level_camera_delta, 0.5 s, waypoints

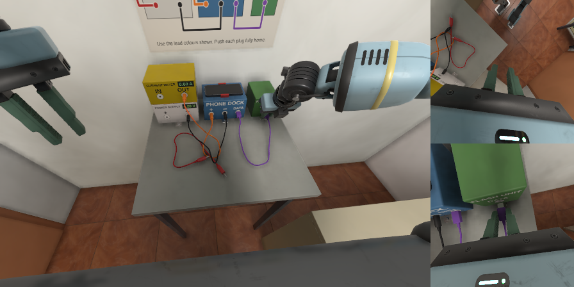R 195 382 441, -5 88 47, 99 0 11, 17. L -231 173 160, 10 99 -14, -81 0 -59, 22. Base. Head -5 52. Camera 425, 0 79 62, 100 0 0

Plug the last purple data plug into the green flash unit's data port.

R498501515500500500483 L500500500 B500500500
